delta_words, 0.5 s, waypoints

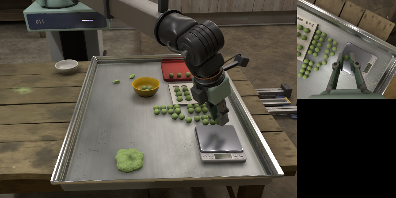R 172 429 597, 31 93 19, 51 0 -86, 17. Camera 494, -1 53 85, 100 2 0

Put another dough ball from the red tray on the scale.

R left 3 down 20 near 29 cw 2 open 5
